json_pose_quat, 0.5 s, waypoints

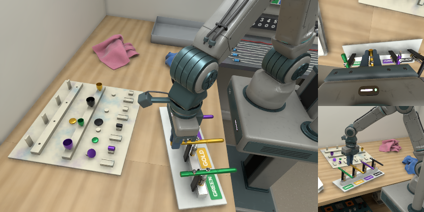R 400 332 909, 1 0 -100, 26 -96 0, 12. Base. Camera 441 654 1341, 3 -72 -70, -99 -13 9
{"arm": {"position": [0.400, 0.332, 0.909], "rotation": [0.002, -0.991, -0.133, -0.003], "gripper": 0.012}, "base": [0.000, 0.000, 0.000]}

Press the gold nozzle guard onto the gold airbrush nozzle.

{"arm": {"position": [0.392, 0.329, 0.908], "rotation": [0.001, -0.991, -0.132, 0.000], "gripper": 0.000}}
